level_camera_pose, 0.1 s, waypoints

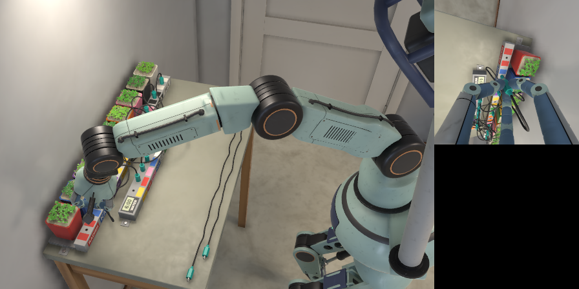R -301 892 620, -30 94 17, -81 -35 48, 7, tips 0 -12 145, 10 6 145, -10 6 145. Base. Camera 1909, 0 74 67, 100 0 0
R425723405470594517419465548007t500500500i500500500m500500500 B500500500

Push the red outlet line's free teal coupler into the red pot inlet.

R419727405462591515417459537026t500524485i467483472m533483472 B499500500
